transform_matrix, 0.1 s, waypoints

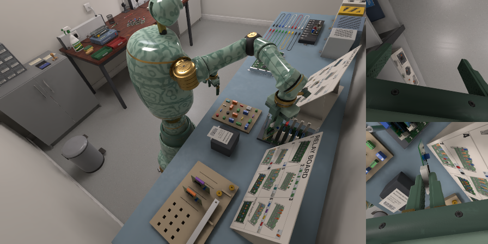R 301 -561 1056, -1 0 -100, 5 -100 0, 9. L 398 105 706, 0 0 -100, 0 100 0, 110. Base. Camera -166 -869 1697, 16 62 -77, 89 -42 -15
right matrix: 0.999 0.050 -0.014 0.301 0.050 -0.999 -0.004 -0.561 -0.014 0.003 -1.000 1.056; gripper: 0.009
left matrix: -1.000 0.000 -0.001 0.398 0.000 1.000 0.001 0.105 0.001 0.001 -1.000 0.706; gripper: 0.110
base: 0.000 0.000 0.000

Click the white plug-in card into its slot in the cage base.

right matrix: 0.955 0.298 -0.007 0.378 0.298 -0.955 -0.007 -0.560 -0.009 0.004 -1.000 1.062; gripper: 0.000
base: 0.000 0.000 -0.001
